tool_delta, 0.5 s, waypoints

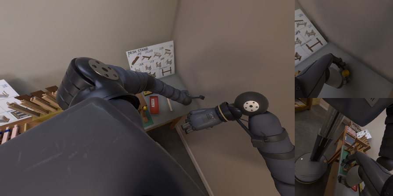R 196 477 105, -3 100 -2, -99 -4 -13, 29, tips 15 25 124, 24 69 125, 6 69 125, -10 41 66, -21 39 59. L 319 787 427, 28 96 1, -3 2 -100, 21, tips 16 -29 125, 24 -64 126, 7 -66 125, -10 -41 57, -22 -41 52. Base. Head 54 61. Camera 801, 0 88 48, 100 0 0

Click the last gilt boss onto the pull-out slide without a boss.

R500500500500500500501t500500500i500499500m500500500r500500500l500500500 L495502501500498500518t500509500i500491500m500490500r500502505l500501505 B500500500
